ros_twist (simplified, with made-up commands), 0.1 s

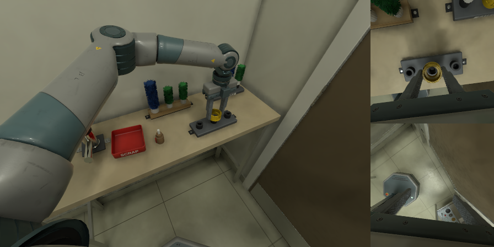R 335 -476 251, 0 0 -100, 0 -100 0, 128. L 671 23 69, 0 0 -100, 65 -76 0, 57. Base. Head 15 47. Camera 132 18 561, 66 18 -73, 26 -97 0

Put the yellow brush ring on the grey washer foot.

right_twist: {linear: {x: 0.000, y: 0.000, z: 0.000}, angular: {x: 0.00, y: 0.00, z: 0.00}}
right_gripper: {position: 0.128}
left_twist: {linear: {x: 0.001, y: 0.007, z: -0.050}, angular: {x: 0.00, y: 0.00, z: 0.00}}
left_gripper: {position: 0.052}
cmd_vel: {linear: {x: 0.000, y: 0.000}, angular: {z: 0.00}}
head: {pan: 0.00, tilt: 0.00}
